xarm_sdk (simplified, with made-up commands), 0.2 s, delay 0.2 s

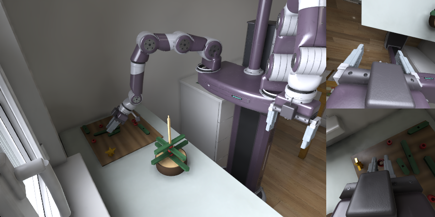R 595 -362 885, 68 -22 -70, -31 -95 0, 21. L 282 346 1120, 0 0 -100, 0 -100 0, 94. Base. Camera 842 544 1529, -47 -71 -52, -81 58 -6
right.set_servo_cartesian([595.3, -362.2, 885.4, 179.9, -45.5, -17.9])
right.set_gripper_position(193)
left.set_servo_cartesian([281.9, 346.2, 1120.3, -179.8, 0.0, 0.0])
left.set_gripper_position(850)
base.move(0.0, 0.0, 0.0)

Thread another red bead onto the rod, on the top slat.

right.set_servo_cartesian([558.0, -284.9, 944.1, 179.8, -45.5, -11.0])
right.set_gripper_position(124)
left.set_servo_cartesian([281.9, 346.2, 1120.5, -179.8, -0.1, 0.0])
base.move(0.0, 0.2, 0.0)
